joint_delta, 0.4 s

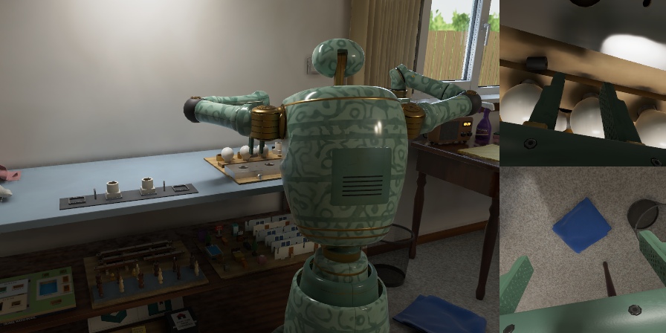R joints 126 73 -90 113 -126 133 -107, 455 -369 176, -1 0 -100, 99 17 -1, 110. L joints 109 50 -90 118 123 -112 123, 495 214 73, 9 5 -99, -32 95 1, 36. Torso joints 185. Base. Camera -1247 481 522, 95 -13 -28, -13 -99 1

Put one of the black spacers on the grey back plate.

R500500500500501500500500 L478400482438450534564500 B500500500
